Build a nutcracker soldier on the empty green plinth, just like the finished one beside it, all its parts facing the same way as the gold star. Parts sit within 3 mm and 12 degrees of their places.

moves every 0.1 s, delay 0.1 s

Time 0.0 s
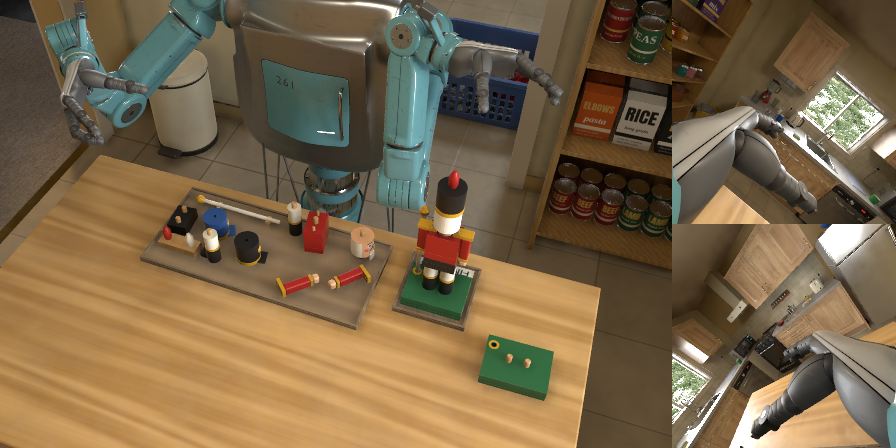C547 R411681485587510453452510413096t515488623i521606624m504606625e382738567 L568666471525514404403501475096t515512623i521394624m504394625e530730492

hold
R500498500 L500498500e494498502
R500492501e498491503 L500493501e482494507
R501485502e498484505 L501486502e475488512
R500480502e499478506 L501480502e475482515
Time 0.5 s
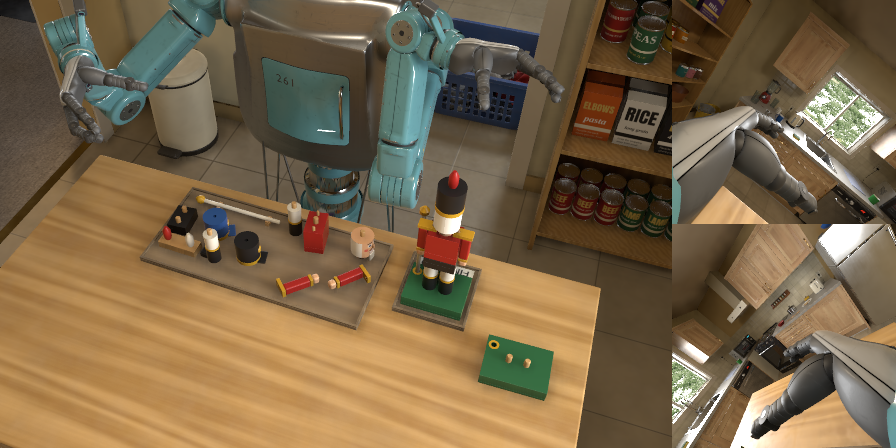C547 R411678485587510453452510413096t515488623i521606624m504606625e381734567 L568663471525514404403501475096t515512623i521394624m504394625e523727494

R500476501e499474505 L501476501e477477515
R500474500e499472504 L500474500e479473513
R500475500e500473503 L499475500e483474512
R500478500e501476504 L500478500e488478512
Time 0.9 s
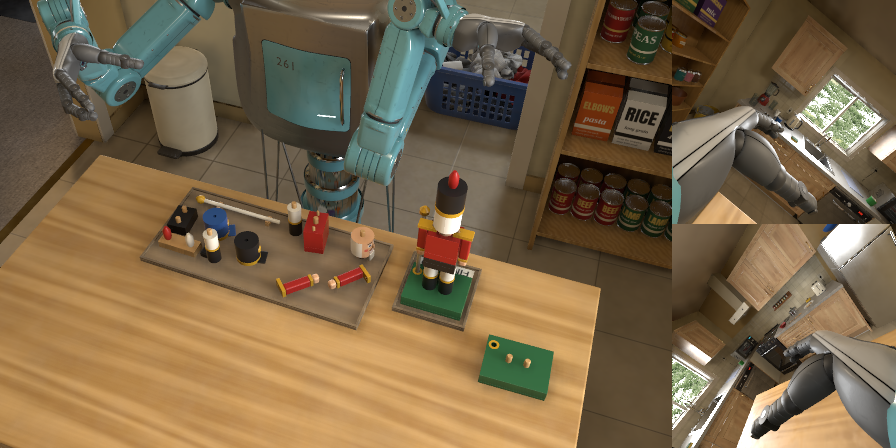C547 R412667486587510453452510413096t515488623i521606624m504606625e381722569 L568652471525514404403500475096t515512623i521394624m504394625e515716500

R500479500e501477504 L500479500e490480512
R500479499e501477504 L500479500e491479511
R500480499e501477504 L500480500e491479511
R500480500e501478504 L500480500e492479511
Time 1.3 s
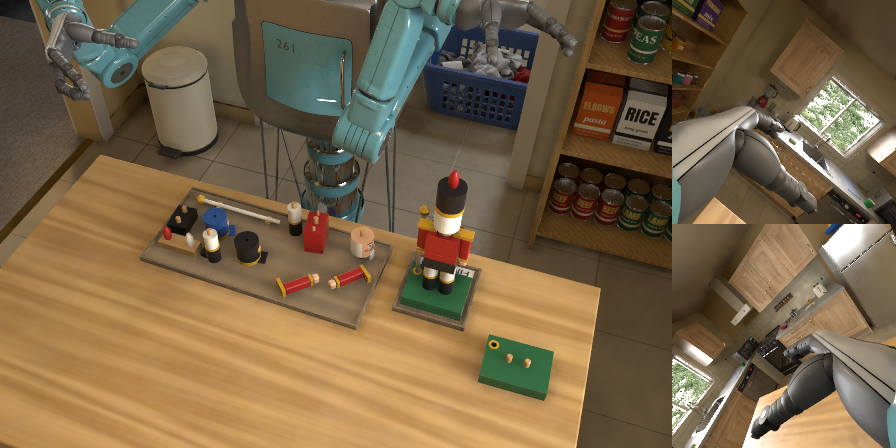C547 R412657485587510453452510413096t515488623i521606624m504606625e381712571 L568642471525514404403500475096t515512623i521394624m504394625e510706505

R500480500e502478504 L500480499e492479510
R500480500e502478503 L499480499e492478510
R500480499e501478503 L499480499e492478510
R500480499e501478503 L500480500e491477510
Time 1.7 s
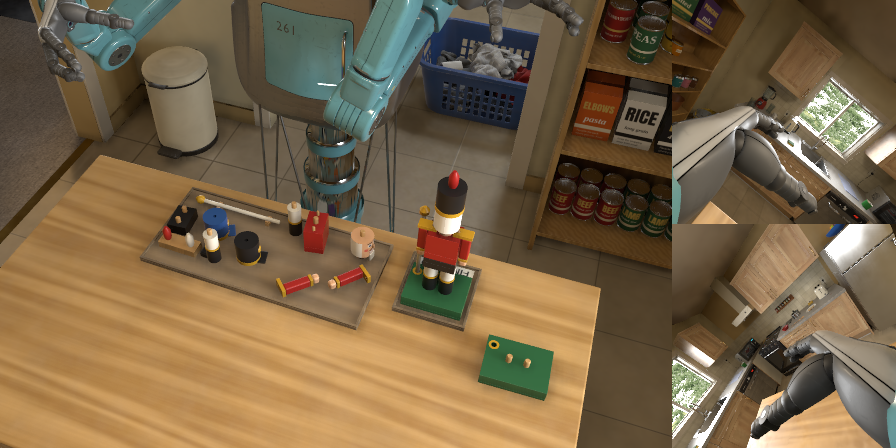C547 R412649485587510453452510413096t515488623i521606624m504606625e382702572 L568634471525513404403500475096t515512623i521394624m504394625e507697509

R500480500e501478503 L500480500e490477510
R499483500e501480504 L500482499e490479512
R499488499e502483506 L499487499e491484514
Re501491504 L499494499e491490512
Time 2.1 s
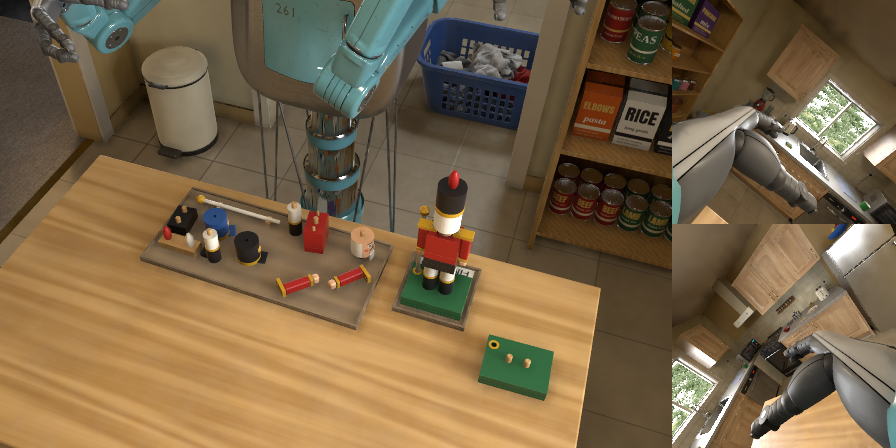C547 R411641485587510453452510413096t515488623i521606624m504606625e383693574 L568626471525513404403500475096t515512623i521394624m504394625e503688514

Le493496506
hold
hold
hold
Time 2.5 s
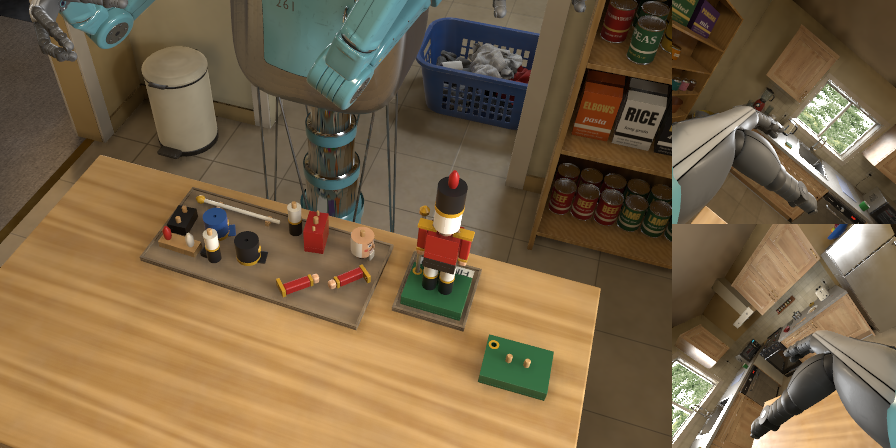C547 R411641485587510453452510413096t515488623i521606624m504606625e383693574 L568626470525513404403500475096t515512623i521394624m504394625e501687516

L490503500t500499500i500501500m500501500e503508503
R500499500 L477506498t500494501i500506501m500507500e506516505
L462502491501502500500t500489501i500511501m500512500e514516498
L451497483502503500500t500485501i500514501m500512500e520508488
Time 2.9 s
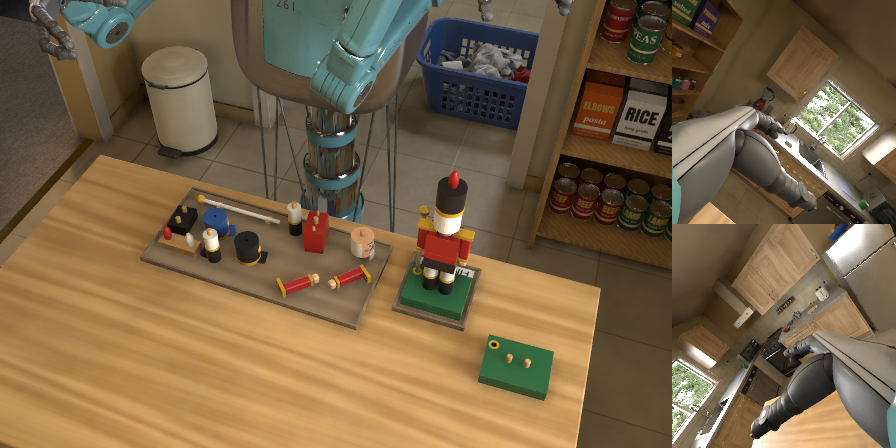C547 R411641485587510452452510413096t515488623i521606624m504606625e383693574 L558627469524514404403501476091t515506624i521401625m504400625e504692516

L447497476502504501500t500487500i500512500m500512500e523501483
L446499472503505501500t500488500i500511500m500512500e523494480
L447504470504507501500t500488500i500511500m500512500e523491480
L449510469504508501500t500489500i500511500m500512500e521490482
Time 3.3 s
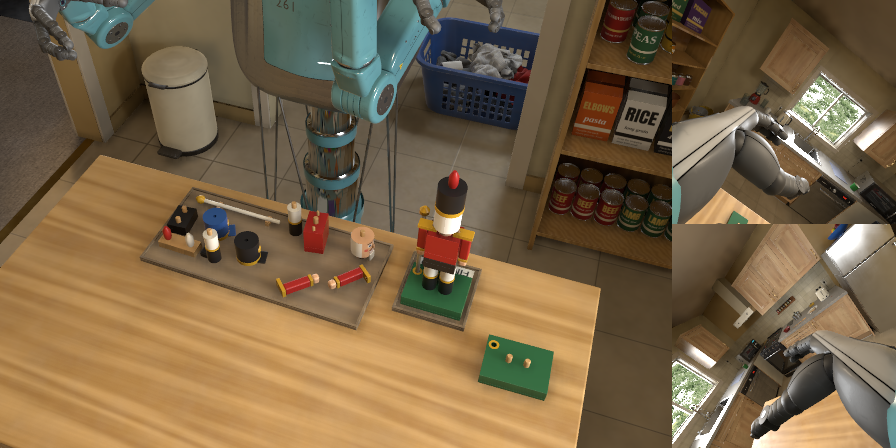C547 R411641485587510452452510413096t515488623i521606624m504606625e383693574 L535628458518518403402501482059t515490624i521416626m504416625e514691509

L450516471505509501500t500496500i500505500m500505500e517491486
L452522473506511501500t500497500i500504500m500505500e509494492
L453527476507513501500t500502500i500501500m500501500e503499498
L454531478508514501500t500493499i500506499m500503499e500502501
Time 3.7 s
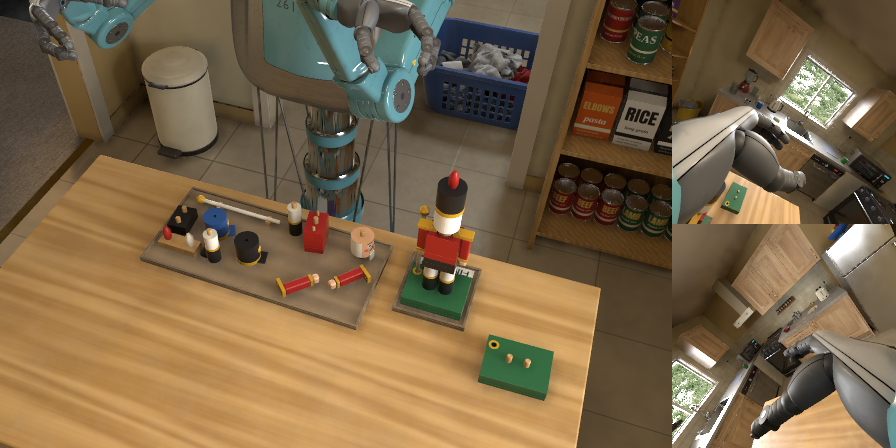C547 R411641485587510452452510413096t515488623i521606624m504606625e383693574 L514637446505526404400501495047t515485624i521423626m504423625e519689505

L455535482510515500500t500499500i500501500m500501500e499505503
L456538485511517499500t500495500i500504500m500502500e501508504
L458540488511519499500t500501500i500498500m500500501e502511506
L460542491512520498500i500499500e503512506
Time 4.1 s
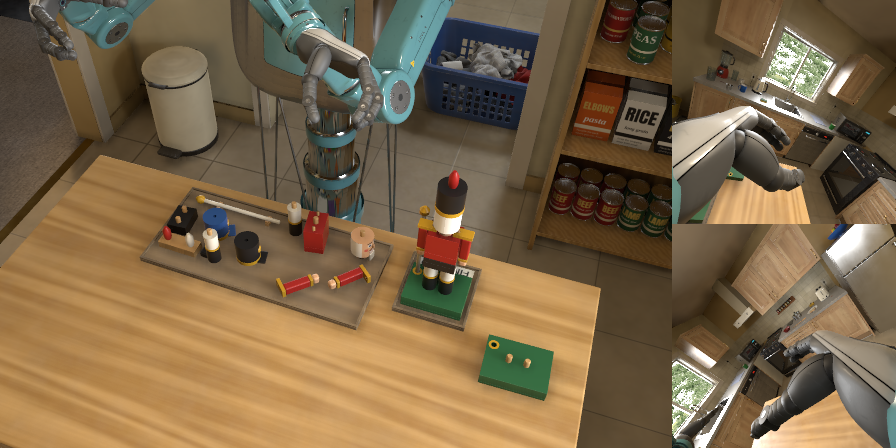C547 R411641485587510452452510413096t515488623i521606624m504606625e383693574 L495654440483540410402501519041t515481624i521426625m504424625e519692507

L461544496514522496500t500501500e503514507
L463544499514524495500e506513505
L465543501515525493500e506513506
L468542504515525491500e504511506
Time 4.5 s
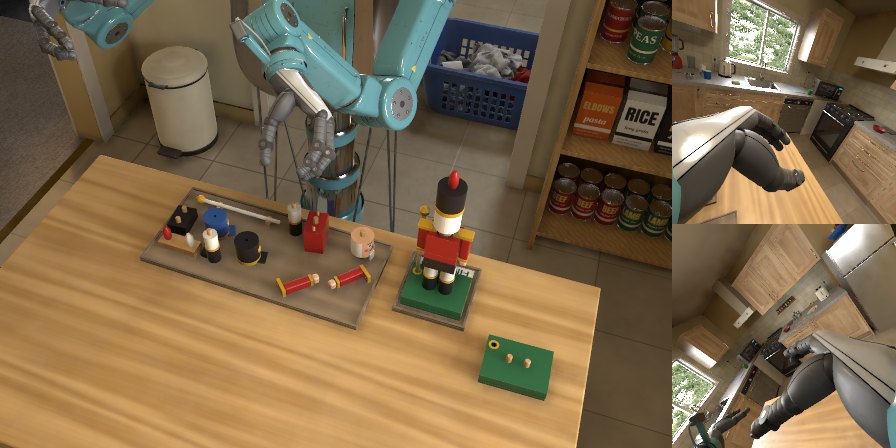C547 R411641485587510453452510413096t515488623i521606624m504606625e383693574 L478674440460560430413501550043t515482624i521425625m504424626e521698509

L469539507514526490500e504509506
L471538508513526489500e504507504
L474536509512525488500e503505502
L476535511511525487500e502503501
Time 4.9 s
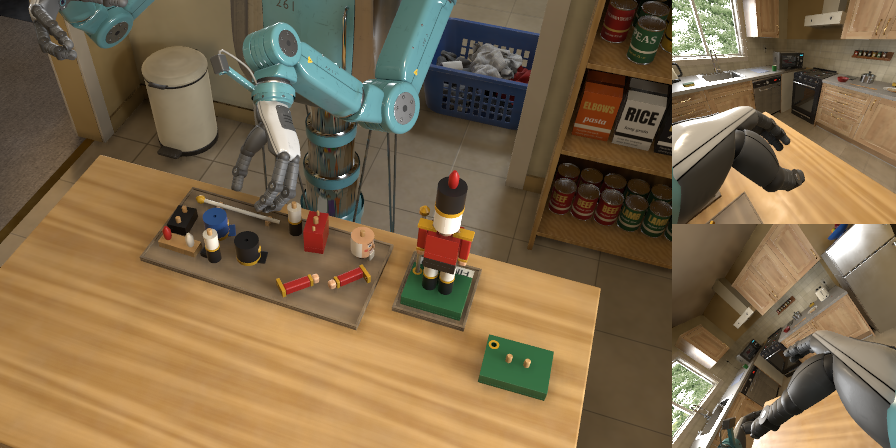C547 R411641485587510452452510413096t515488623i521606624m504606625e383693574 L465692445451578461438501579043t515482624i521425625m504424626e522701511

L476532513509525485500e502499498
L477530514508524484500e507493491
L478529515506524484500e510487486
L480530515505524483500e505489490
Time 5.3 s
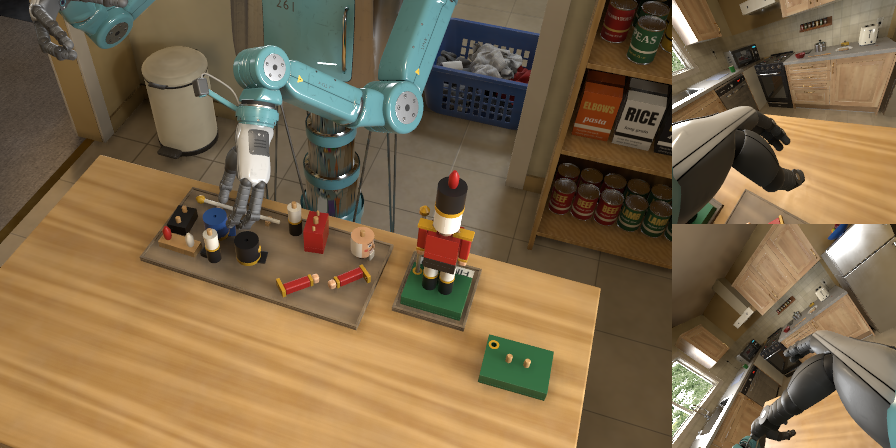C547 R411641485587510452452510413096t515488623i521606624m504606625e383693574 L455706452462592487471501596043t515482624i521425625m504424626e524698508

L481529517504524482500e497493497
L481528519503524482500
L481527520501524482500
L482527521498524482500
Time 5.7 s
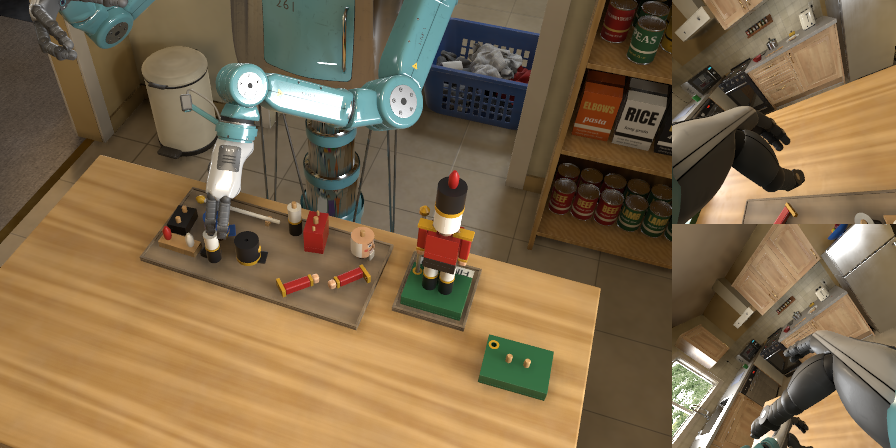C547 R411641485587510452452510413096t515488623i521606624m504606625e383693574 L448719460487599501507500600043t515482624i521425625m504424626e521696508

L482526522496524482500
L484527524496523482500
L484527525494523483500e491497503
L485528526492524483500e494495500
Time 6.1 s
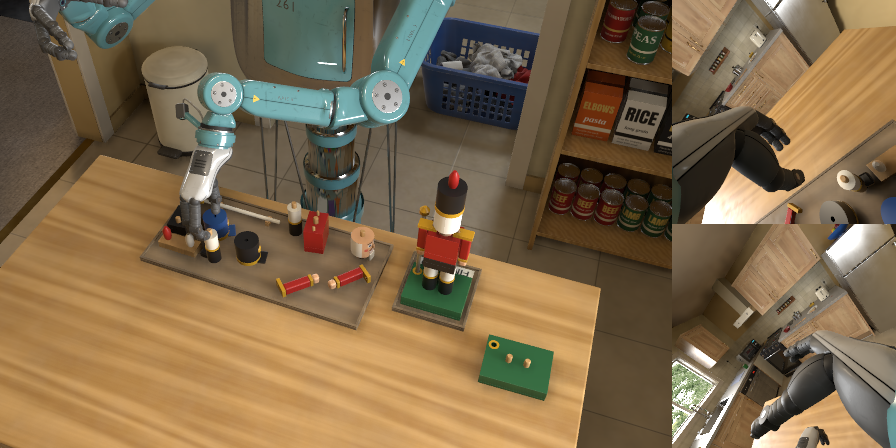C547 R411641485587510453452510413096t515488623i521606624m504606625e383693574 L442731470513599494541500591043t515482624i521425625m504424626e517695510

L487529527491524484500e494492498
L489530527490522485500e493491498
L493528521491517489500e494492499
L496525515494513492500e495496500
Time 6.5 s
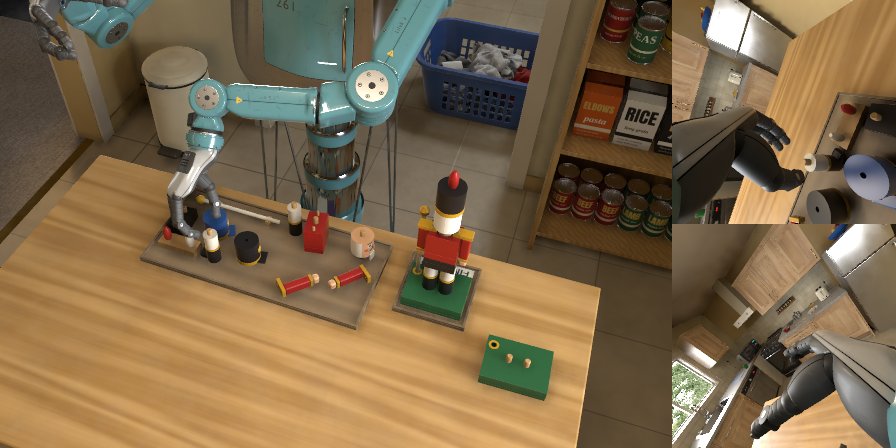C547 R411641485587510453452510413096t515488623i521606624m504606625e383693574 L438743480529592473568500574043t515482624i521425625m504424626e514692510

L498519509497508495500e498500502
L500514505498504498500e499503502
L500507502499502500500e501503501
hold
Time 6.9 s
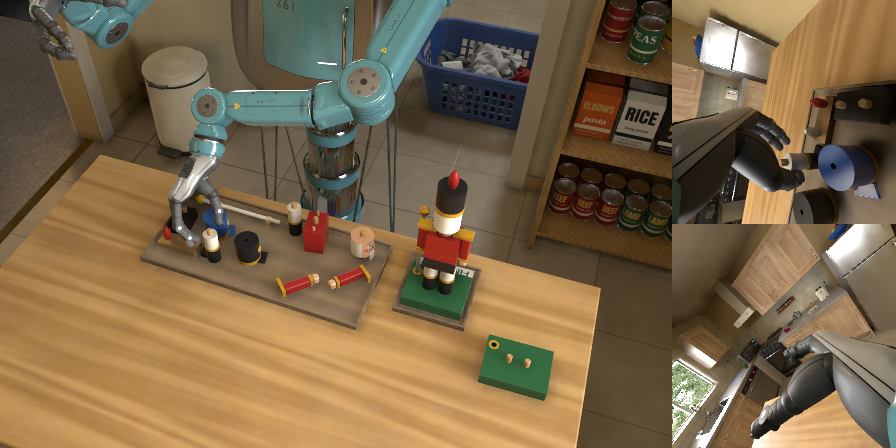C547 R411641485587510453452510413096t515488623i521606624m504606625e383693574 L438749483531589466574500568043t515482624i521425625m504424626e513692510

hold
L501507498
L501515497500501500500
L502517496
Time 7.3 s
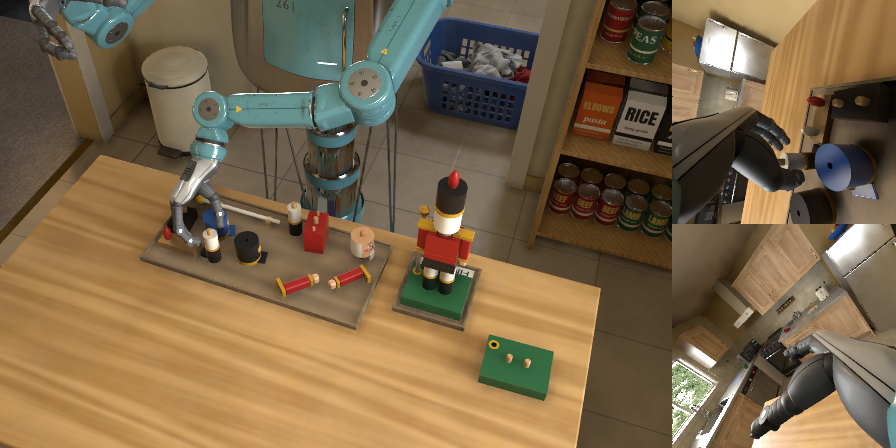C547 R411641485587510453452510413096t515488623i521606624m504606625e383693574 L438752482531589466574500567043t515482624i521425625m504424626e513694511

L502516496
L502515497
L502513498
L501507499
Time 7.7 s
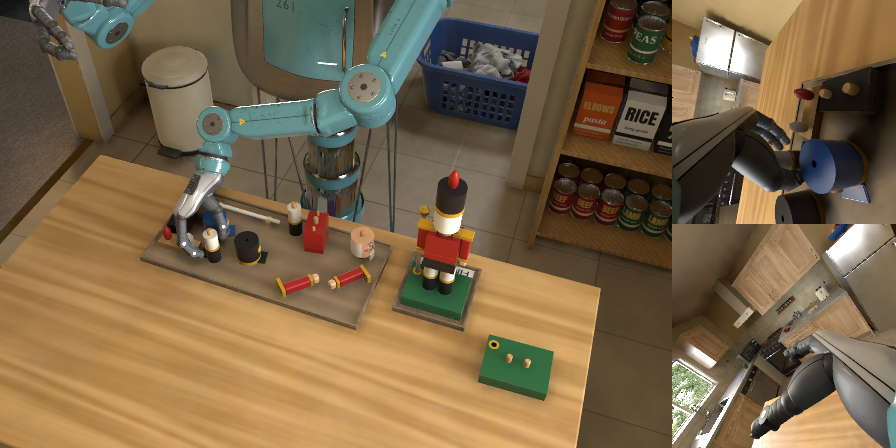C547 R411641485587510453452510413096t515488623i521606624m504606625e383693574 L439759480530589466574500567043t515482624i521425625m504424626e513696513

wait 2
L500500500t500497500i500503500m500504499
L500501500t500495500i500505500m500506499
Li500505500
Lt500496500i500505500m500505500
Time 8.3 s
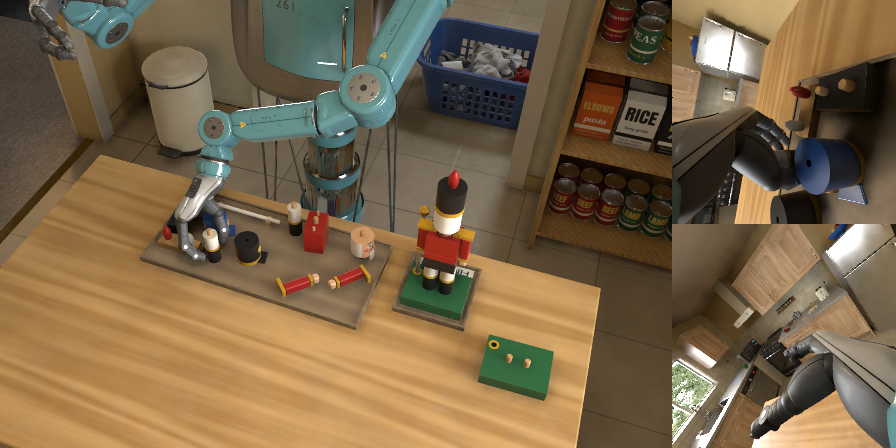C547 R411641485587510453452510413096t515488623i521606624m504606625e383693574 L439759480530589466574500567036t515479624i521428625m504428625e513697513

Lt500496500i500505500m500504500
Li500505500m500504500
Lt500496500i500505500m500504500
Lt499496500i500505500m500504500
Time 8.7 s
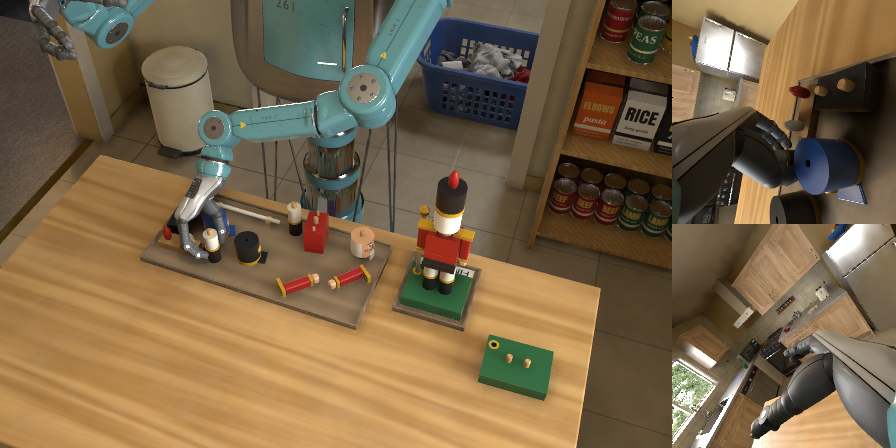C547 R411641485587510453452510413096t515488623i521606624m504606625e383693574 L439759480530589466574500567027t516475624i521434625m504433625e513697513

Lt499496500i500505500m500504500
Lt500501500i500503500m500502500
Lt501495499i500503499
Lt501489497i500505498m500502499
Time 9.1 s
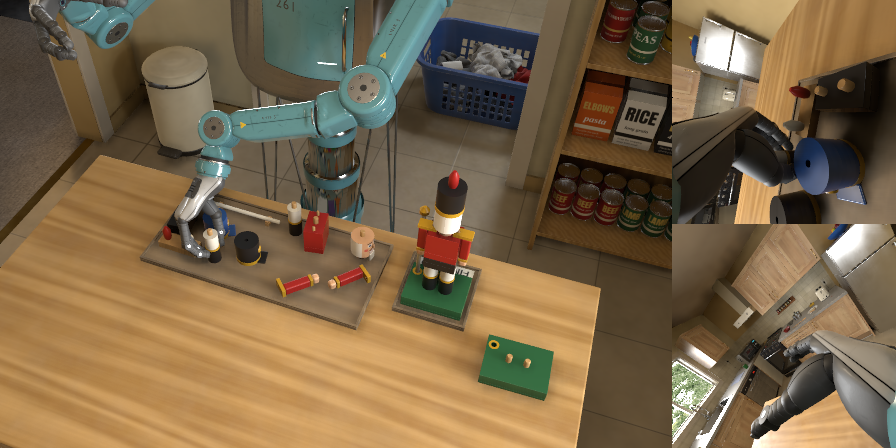C547 R411641485587510453452510413096t515488623i521606624m504606625e383693574 L439759480530589466574500567023t515475625i521438626m504436625e513697513

Lt501485496i500507497m500503498
hold
Lt501487497i499508498m500505499
Lm500505499
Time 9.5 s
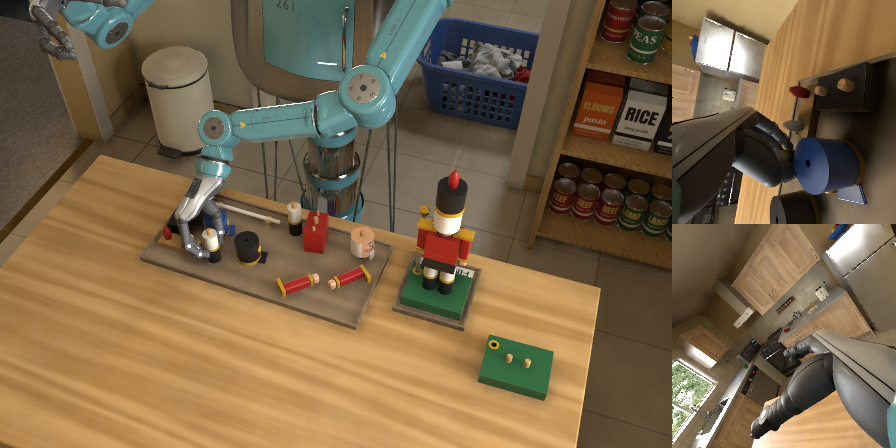C547 R411641485587510453452510413096t515488623i521606624m504606625e383693574 L439759480530589466574500567020t515472624i522438625m504436625e513697513

hold
L500499500i500509497
L501492500
L501482499500501500500
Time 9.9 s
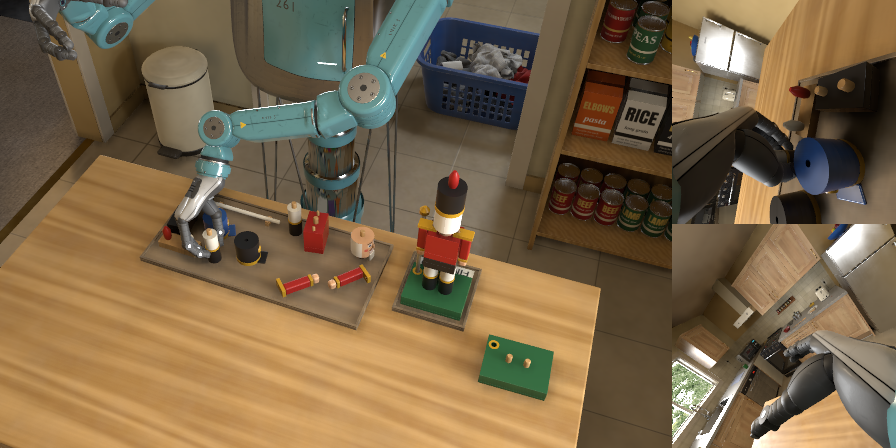C547 R411641485587510453452510413096t515488623i521606624m504606625e383693574 L439759480530589466574500567020t515472624i521438625m504436625e514696512

L504469497500503500500
L508459495500506500500e517481479
L512454495500509499500e523477476
L515452495500510499500e526477477
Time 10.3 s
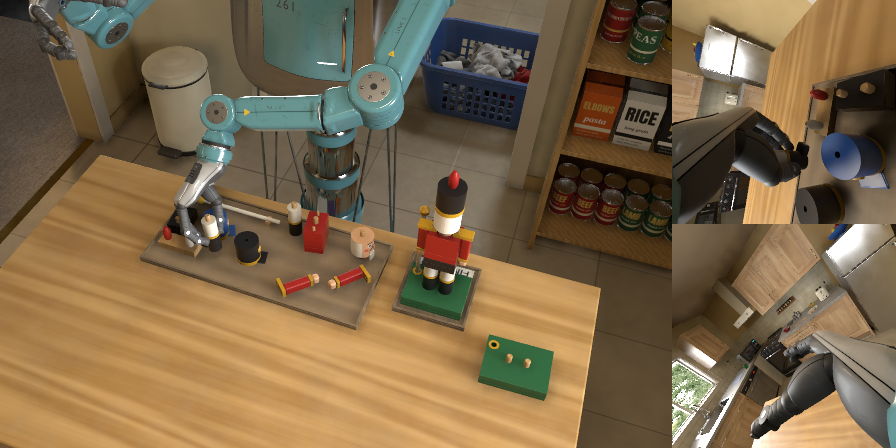C547 R411641485587510453452510413096t515488623i521606624m504606625e383693574 L441745479528589464579500562019t515472624i522439625m504436625e521689504

L516454495500509500500e526478480
L516458495500508500500i499506498
L513468495501505499500
L509479497501502499500
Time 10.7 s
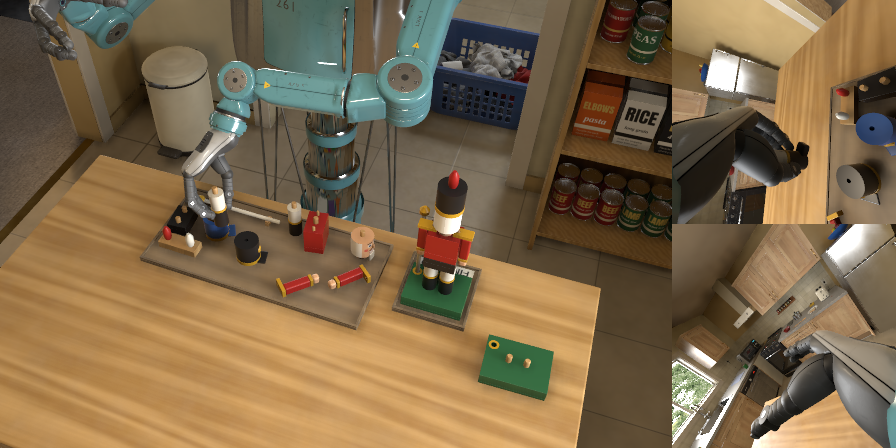C547 R411641485587510453452510413096t515488623i521606624m504606625e383693574 L448726477523589461586500551019t515472624i522439625m504436625e530681497

L504490498500501500500
L501497499
hold
hold
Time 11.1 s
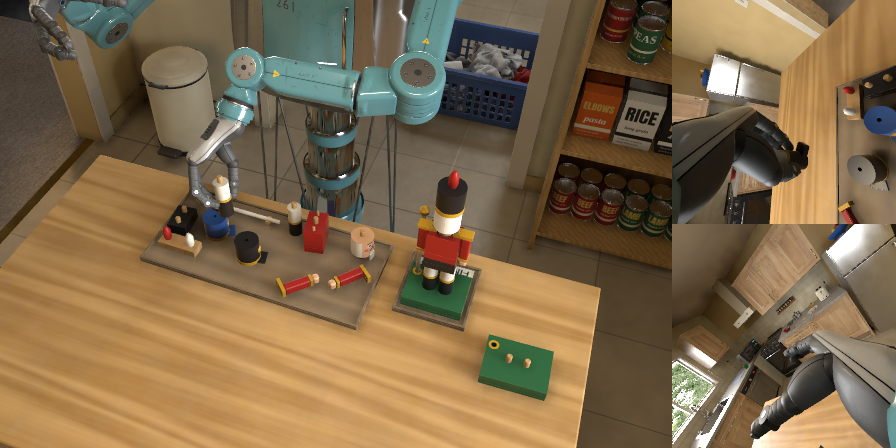C547 R411641485587510453452510413096t515488623i521606624m504606625e383693574 L449722476522589460587500549019t515472624i521439625m504436625e532680497

R500497500 L500498500e499505503
R500490501e499489502 L500490500e498512510
R500482501e499480504 L500482500e497513516
R500478501e499476504 L500479501e496508518
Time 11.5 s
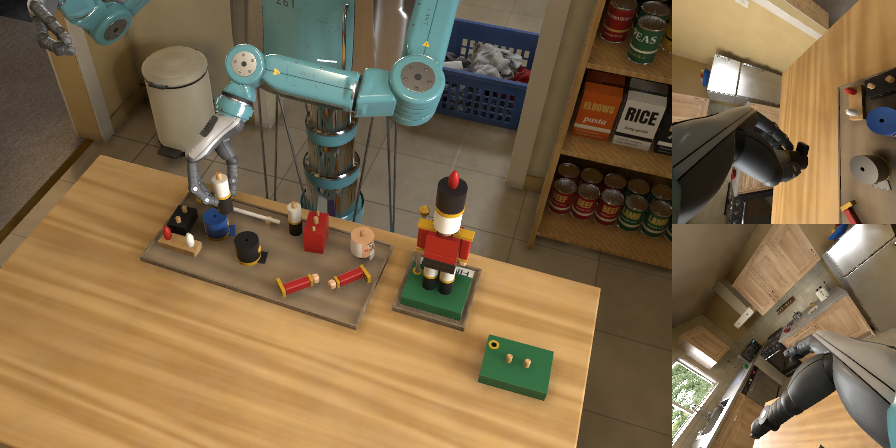C547 R411637485587510453452510413096t515488623i521606624m504606625e382688574 L449718476523589461587500549019t515472624i521439625m504436625e531683500

R500481500e500478503 L500481501e495506518
R499488499e500485503 L500487499m501506497e494510518
L500496499e494513515
R500500499 Le497510508
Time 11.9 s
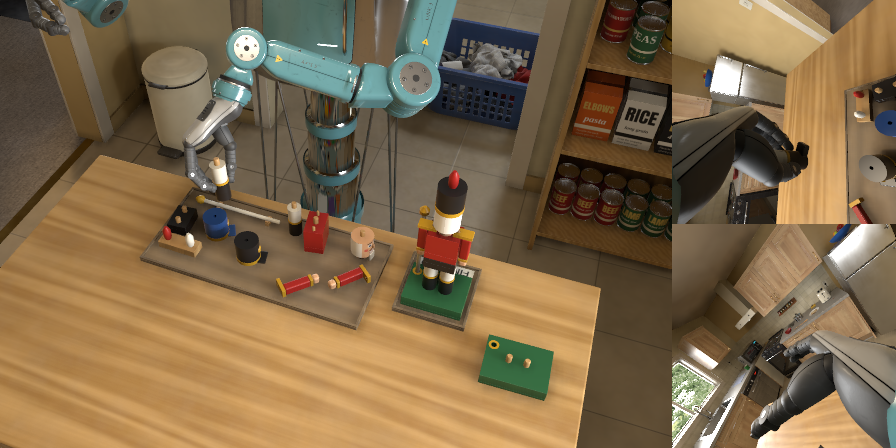C547 R411631485587510452452510413096t515488623i521606624m504606625e382681576 L449712476522589461587500549019t515472624i521439625m504436625e529687508

hold
hold
hold
B500502500
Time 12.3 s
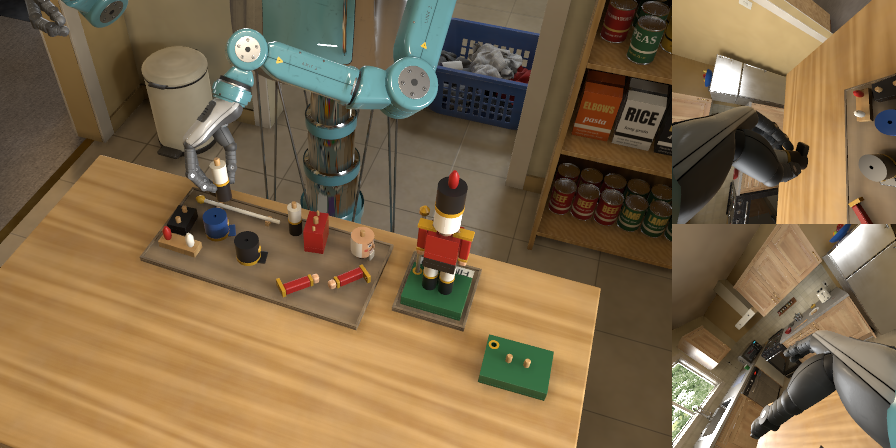C547 R411631485587510453452510413096t515488623i521606624m504606625e382682575 L449712476523589460587500549019t515472624i521439625m504436625e529688508

B500509497
B499521493
B499535489
B499546486
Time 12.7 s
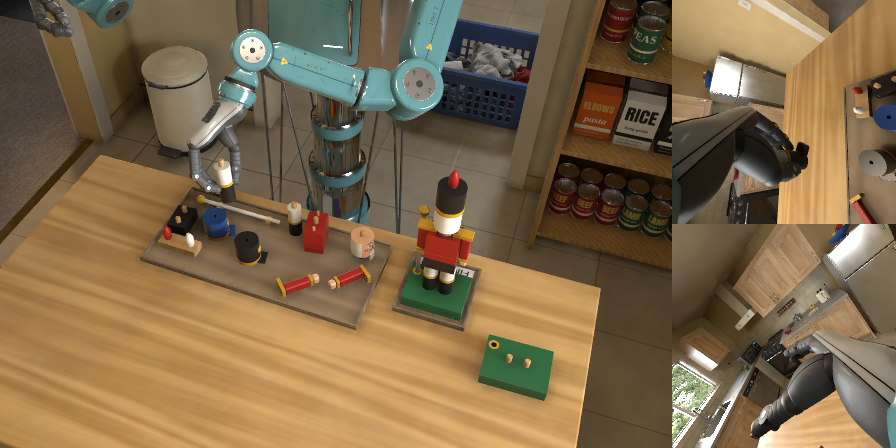C547 R416631484587510451450510414096t515488623i521606624m504606625e390682575 L454712474522589460588500548019t515472624i521439625m504436625e535688504

B499554484
Lt502487496m500505498 B499559482
B499561481
B500559482
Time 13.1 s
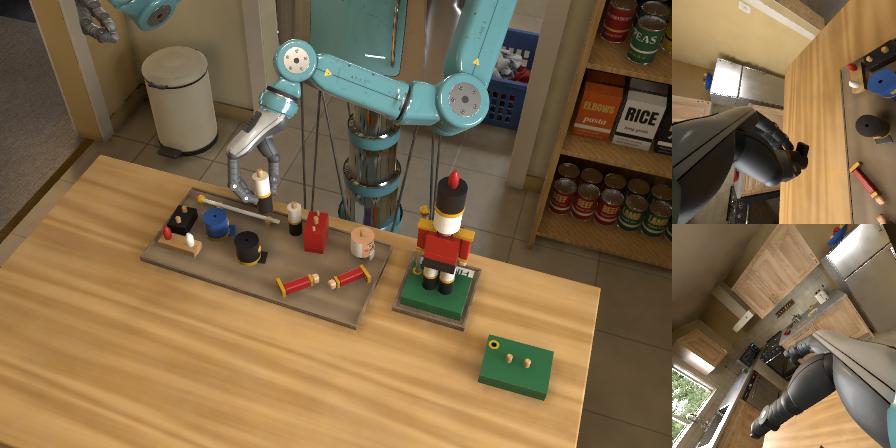C547 R435631478584510446445510417096t515488623i521606624m504606625e413682571 L472712467520589459590500543019t516471624i521439625m504436625e554688493

B500553484
B499545486
B499536489
B499524492
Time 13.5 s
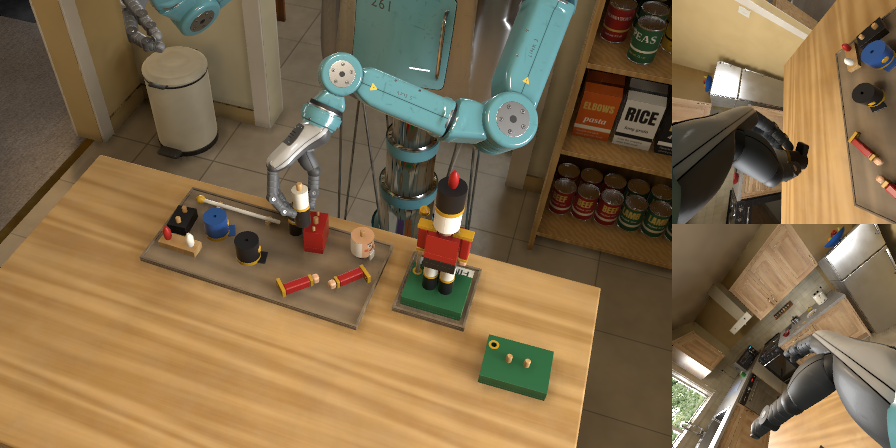C547 R450631473581510442442510419096t515488623i521606624m504606625e431682567 L486712460518589458592500539019t516471624i521439625m504436625e569688482

B500510497
hold
hold
hold
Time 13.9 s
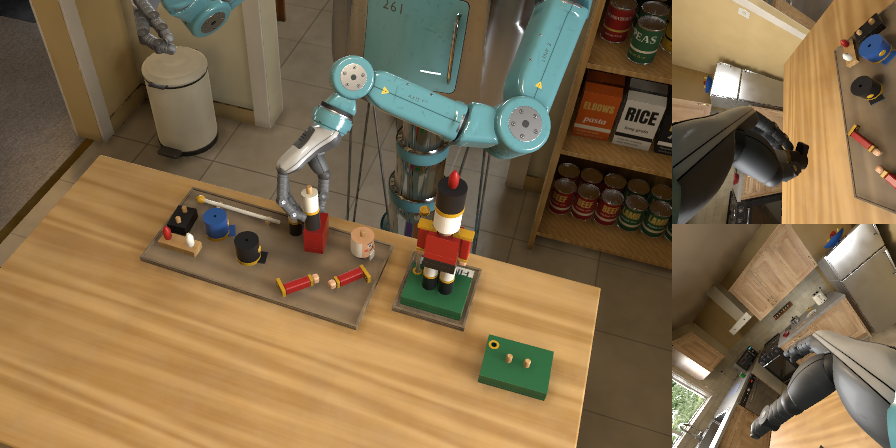C547 R451631473581510442441510420096t515488623i521606624m504606625e433682566 L487712459518589458592500538019t516471624i521439625m504436625e571688481

hold
hold
hold
hold
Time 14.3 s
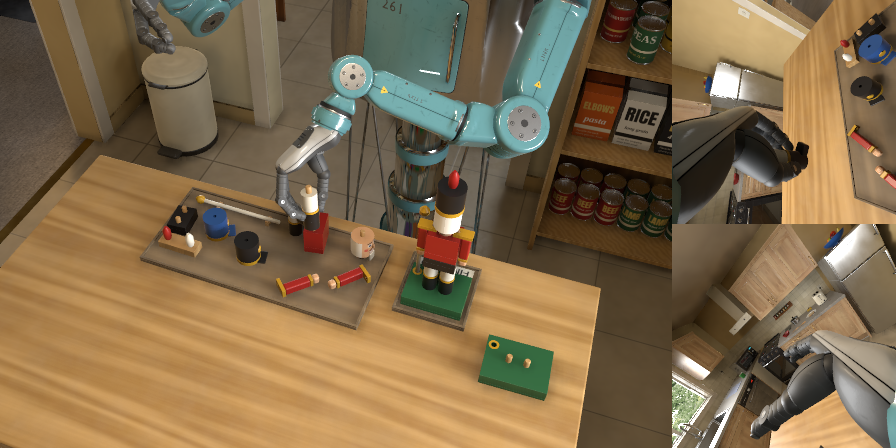C547 R451631472581510442441510420096t515488623i521606624m504606625e433682566 L488712459517589458592500538019t516471624i521439625m504436625e571688481

hold
hold
L503489498
L507479495500502500500t500488497m500506498
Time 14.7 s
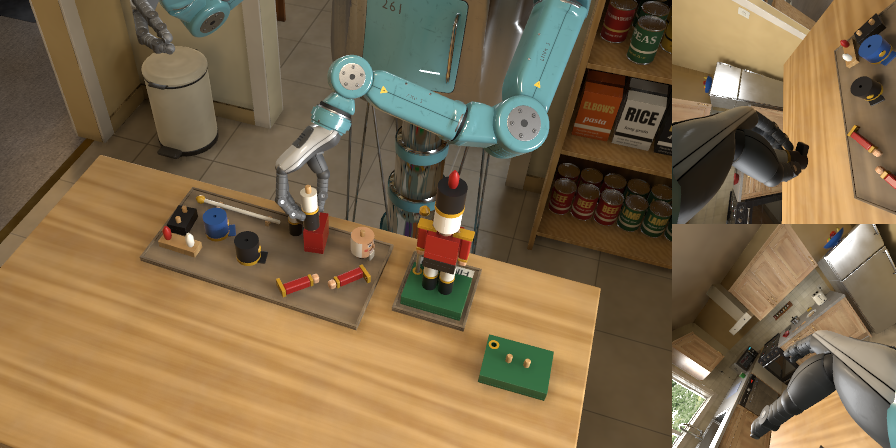C547 R451631472581510442441510420096t515488623i521606624m504606625e434682566 L488710459517589458592500538019t516471624i521439625m504436625e571688480

L522474486501507500500
L538476477501512500500
L548484471501515501500
L552496469501517500500
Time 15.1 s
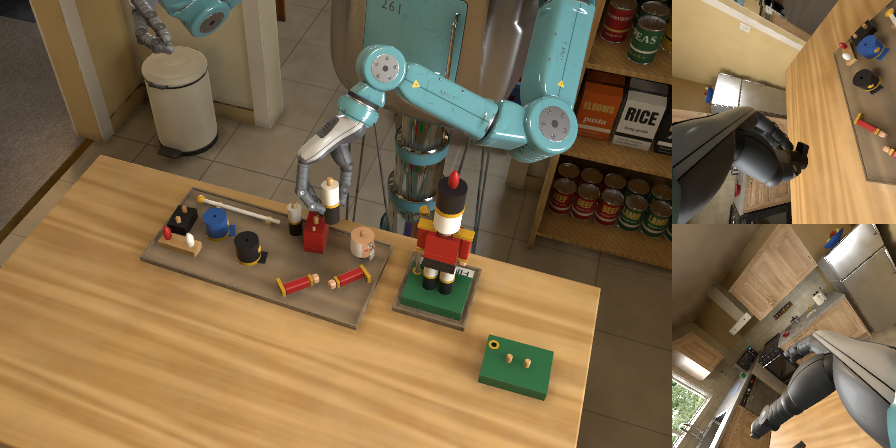C547 R451631472581510442441510420096t515488623i521606624m504606625e434682566 L502701450510590457597500523019t516471624i521439625m504436625e586685474

L554505470501518500500
L553511471502519500500
L553518472502520500500
L552522473502521500500
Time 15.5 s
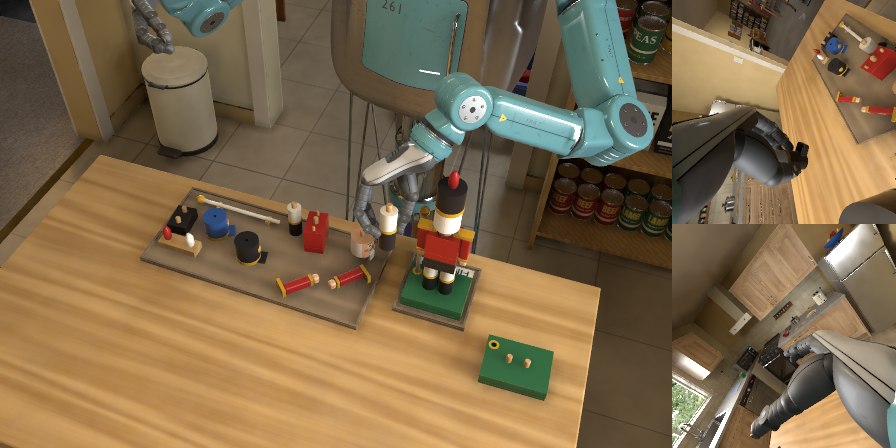C547 R451631473581510442441510420096t515488623i521606624m504606625e434682566 L524705437497590457600501495019t516471624i521439625m504436625e614682473

L551526475502521499500
L550529477502521499500
L548533479501521500500
L547535481501521500500
